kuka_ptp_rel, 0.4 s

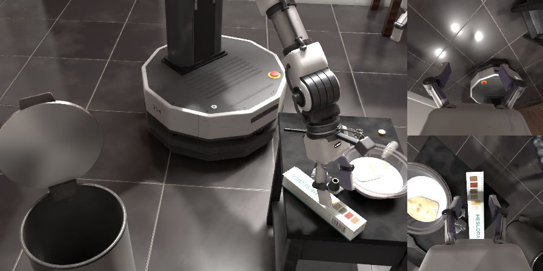R joints 92 12 41 9 -24 -17, 796 -379 524, 45 -2 -89, -4 -100 0, 58. L joints 118 0 96 0 -21 0, 563 248 558, 0 0 -100, 0 -100 0, 96. Torso joints 400. Camera 1069 -966 1197, -57 49 -66, 65 76 0

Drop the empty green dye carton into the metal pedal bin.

R: PTP_REL {A1 -7.44, A2 -0.44, A3 -9.66, A4 1.55, A5 -2.40, A6 -0.12}
L: PTP_REL {A1 0.08, A2 0.06, A3 0.06, A4 -0.06, A5 0.01, A6 0.01}
